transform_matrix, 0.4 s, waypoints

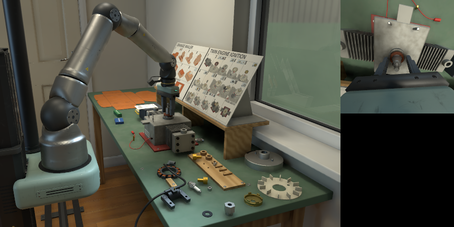R 505 294 138, 0 0 -100, -28 96 0, 50. Base. Camera 42 -991 539, 33 90 -29, 94 -35 0
matrix: -0.961 -0.278 0.001 0.505 -0.278 0.961 -0.003 0.294 -0.001 -0.003 -1.000 0.138; gripper: 0.050
base: 0.000 0.000 0.000

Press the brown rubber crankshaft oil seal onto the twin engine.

matrix: -0.961 -0.278 0.001 0.505 -0.278 0.961 -0.003 0.293 0.000 -0.003 -1.000 0.140; gripper: 0.031
